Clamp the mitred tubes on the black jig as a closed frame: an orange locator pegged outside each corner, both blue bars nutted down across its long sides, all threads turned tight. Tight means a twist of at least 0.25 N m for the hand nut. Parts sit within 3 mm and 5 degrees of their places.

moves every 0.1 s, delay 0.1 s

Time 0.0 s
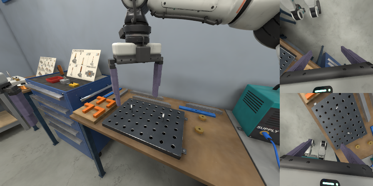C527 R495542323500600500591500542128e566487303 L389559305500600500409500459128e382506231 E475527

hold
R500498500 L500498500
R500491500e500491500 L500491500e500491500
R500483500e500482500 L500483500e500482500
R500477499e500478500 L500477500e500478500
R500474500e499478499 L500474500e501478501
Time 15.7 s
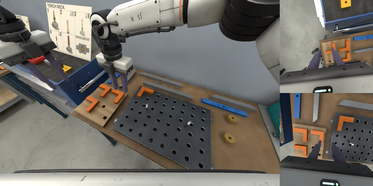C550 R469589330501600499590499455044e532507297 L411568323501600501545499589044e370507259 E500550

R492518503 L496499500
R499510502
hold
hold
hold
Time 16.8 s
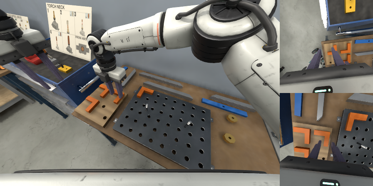C550 R465600331500600500589500455044e530514298 L409567322500600500544500590044e369507259 E500550

R500518500
R500515500
R500511500
R500507500
R500503500
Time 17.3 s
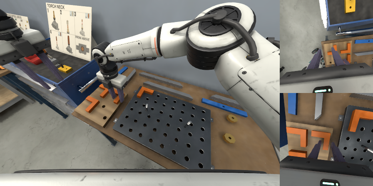C550 R466608331500600500589500455044e530518299 L409567322500600500544500590044e369507259 E500550

hold
hold
R500500500500500500460
R500500500499500500460
R500500500499500500460
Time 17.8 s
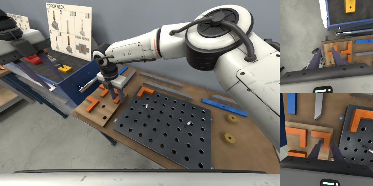C550 R466609331500600500589500455030e530518299 L409567322500600500544500590044e369507259 E500550

R500501500500500500471
hold
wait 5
R500493500
R500485500
R501474501
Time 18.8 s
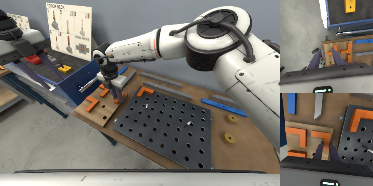C550 R466607331500600499590499455024e530517299 L409567322500600500544500590044e370507259 E500550

R502468500
R505466499
R508468498
R513471497
R520474495
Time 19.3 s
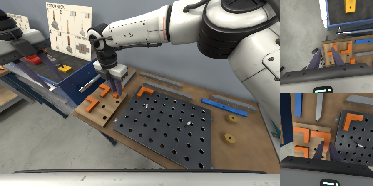C550 R469592330500600499590500455024e536508298 L409567322500600500544500590044e370507259 E500550

R534478492
R547482489
R555489487
R558495486
R559498486e556489489
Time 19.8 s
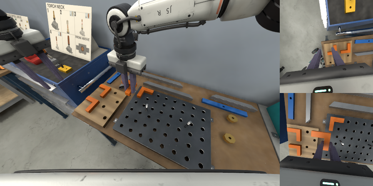C550 R491583325500600500589500455024e562498296 L409567322500600500544500590044e369507259 E500550

R559499486e555491484
R560499485e554495481
R560499486e554498477
R560499486e552501474
R559499486e551505470
